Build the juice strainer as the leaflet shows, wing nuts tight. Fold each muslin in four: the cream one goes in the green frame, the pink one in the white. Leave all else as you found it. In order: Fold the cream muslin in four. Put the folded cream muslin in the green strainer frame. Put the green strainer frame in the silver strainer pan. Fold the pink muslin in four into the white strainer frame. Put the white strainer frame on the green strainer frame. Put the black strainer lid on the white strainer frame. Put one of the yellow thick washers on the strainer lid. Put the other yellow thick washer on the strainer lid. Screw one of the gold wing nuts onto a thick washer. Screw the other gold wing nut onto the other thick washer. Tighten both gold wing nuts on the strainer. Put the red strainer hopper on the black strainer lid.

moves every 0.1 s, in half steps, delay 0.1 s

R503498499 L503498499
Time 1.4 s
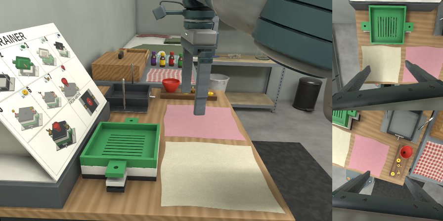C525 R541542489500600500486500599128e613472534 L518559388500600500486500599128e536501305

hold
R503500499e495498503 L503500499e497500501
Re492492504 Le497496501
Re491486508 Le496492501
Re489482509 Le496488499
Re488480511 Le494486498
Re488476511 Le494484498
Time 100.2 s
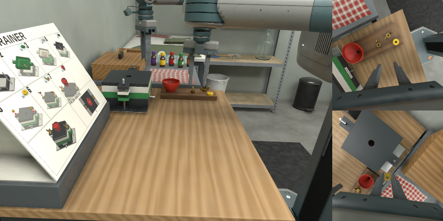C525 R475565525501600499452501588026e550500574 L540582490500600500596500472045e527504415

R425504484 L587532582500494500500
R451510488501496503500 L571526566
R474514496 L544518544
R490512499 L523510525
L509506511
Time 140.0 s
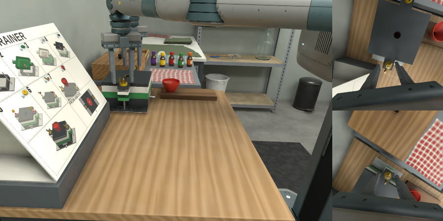C525 R465572523500600500587500549055e544504565 L463572465499600500587501549054e527502416

R502502501500352500500 L498502506500352500500
R502502501500352500500e476488465 L498504506500352500500
R500502500500352500500 L497504503500352500500
R499502502500352500500 L497502503501352498500
R499502502500352500500e473494461 L497500503501352498500e485488449
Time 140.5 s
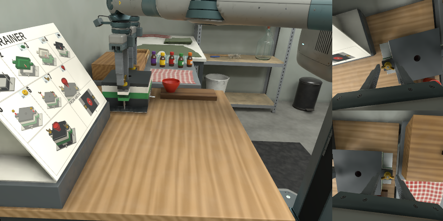C525 R465572522500600500492500600055e544504565 L463573465499600500492500600054e528501416

R501504503500352500500e476486465 L496502505501352498500
R501502503500352500500 L496502505500352500500
R501502503500352500500 L496502505500352500500
R502502501500368500460 L497500503500368500460
R502502501500444500460e474484464 L497502503500444500460
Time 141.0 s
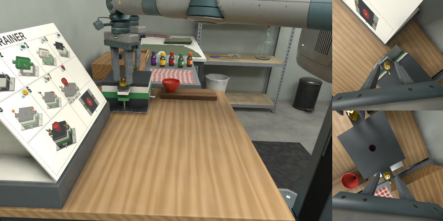C525 R465572523500600500415500552055e544504565 L463572465500600500415500552049e528500417

R501502503500534500460 L497502503500534500474
R501502503500606500485e476486465 L494502504500606500500e485494444
R501502503500636500500 L494502504500636500500
R501502503500646500500e476486465 L496502505500646500500
R501502503500648500500 L496502505499648502500
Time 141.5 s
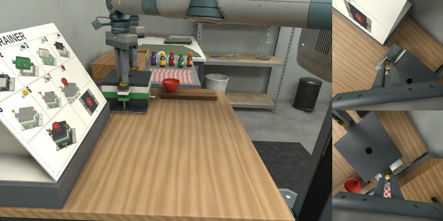C525 R465572522500600500446500584017e544504565 L463572465500600500446500584016e528501417

R499502502500648500500 L497502503499648502500
R499502502500648500500 L497502503499648502500
R499502502500648500500e476486465 L497502503500648500500e482496441
R501502503500648500500 L497502503498648499500
R501502503500648500500 L497502503498648499500
